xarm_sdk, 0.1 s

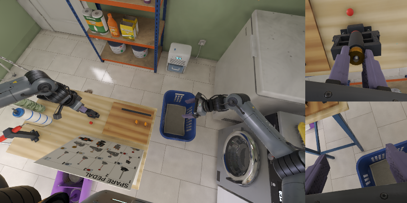R 498 -136 94, -3 65 -76, 99 -8 -11, 94. L 341 463 148, 0 0 -100, 30 95 0, 24. Base. Camera 214 13 844, 35 8 -93, 23 -97 0
right.set_servo_cartesian([497.8, -136.4, 94.1, -172.0, -40.0, 80.2])
right.set_gripper_position(850)
left.set_servo_cartesian([341.3, 463.5, 148.0, -179.9, -0.1, 162.4])
left.set_gripper_position(219)
base.move(0.0, 0.0, 0.0)

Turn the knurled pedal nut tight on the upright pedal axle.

right.set_servo_cartesian([498.1, -136.4, 94.3, -172.0, -40.0, 80.2])
left.set_servo_cartesian([342.4, 463.2, 148.0, -179.9, -0.1, 137.1])
left.set_gripper_position(159)
